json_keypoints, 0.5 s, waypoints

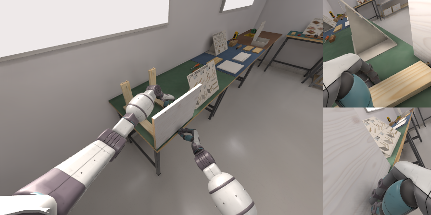R 571 -116 828, 53 73 -43, 81 -59 -1, 0, tips 21 51 153, 34 64 155, 9 63 154. L 808 -44 822, -12 -12 -98, -68 73 -1, 54, tips 22 -21 153, 33 -97 155, 9 -95 153. Base. Head 2 46. Camera 126 3 1537, 70 3 -72, 4 -100 0
{"right": {"points": [507.6, -204.1, 879.3, 563.3, -110.4, 828.1, 579.5, -122.2, 828.0], "thumb": [21.4, 50.5, 152.9], "index": [33.5, 63.7, 154.6], "middle": [8.7, 63.0, 154.4]}, "left": {"points": [823.3, -29.5, 939.7, 783.3, -17.1, 821.3, 833.6, -71.2, 821.7], "thumb": [22.5, -21.5, 153.1], "index": [33.5, -96.5, 154.5], "middle": [9.3, -95.2, 153.4]}, "base": [0.0, 0.0, 0.000], "head": [0.036, 0.802]}

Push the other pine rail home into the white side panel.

{"right": {"points": [511.7, -199.5, 879.1, 567.4, -105.8, 827.9, 583.6, -117.6, 827.7], "thumb": [21.3, 52.2, 152.4], "index": [34.0, 63.6, 153.9], "middle": [8.7, 62.2, 154.1]}, "left": {"points": [823.6, -31.7, 938.5, 787.8, -24.6, 820.4, 828.2, -68.1, 820.5], "thumb": [25.3, -51.6, 146.9], "index": [32.2, -81.4, 151.6], "middle": [8.9, -81.2, 150.5]}, "base": [0.0, 0.1, 0.000]}
